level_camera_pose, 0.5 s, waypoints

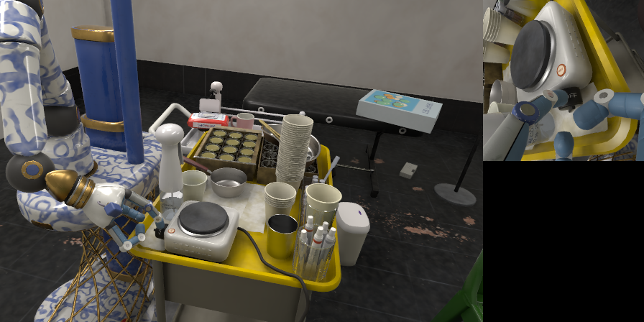R -149 470 562, 79 58 19, -56 82 -15, 11, tips 0 -3 148, 17 10 108, -16 10 109. Camera 1425, 3 48 88, 100 -6 0
R463617391579558519444582485011t500500500i500500500m500500500

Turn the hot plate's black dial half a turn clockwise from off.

R463619388579558519444581485015t500511495i500500501
